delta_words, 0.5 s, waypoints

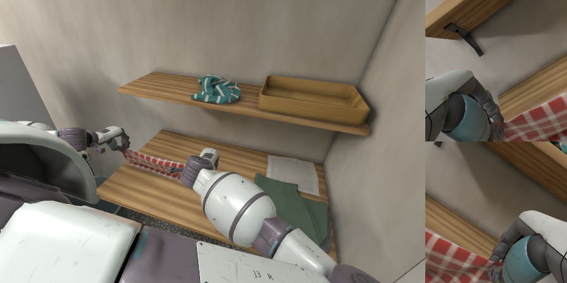R 3 584 631, 12 93 36, 31 -38 87, 0, tips 22 51 151, 29 70 154, 6 69 153. L -415 583 778, 13 92 36, -30 38 -87, 0, tips 22 -51 151, 29 -70 154, 6 -70 153. Base. Camera 1504, 1 57 82, 100 -2 0

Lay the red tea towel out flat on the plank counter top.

R left 24 down 78 near 69 tipaway 21 tipright 7 open 1t500505498i500496499m500501500 L left 24 down 77 near 68 tipaway 21 tipright 7t500495498i500506498m500501499 B500500500
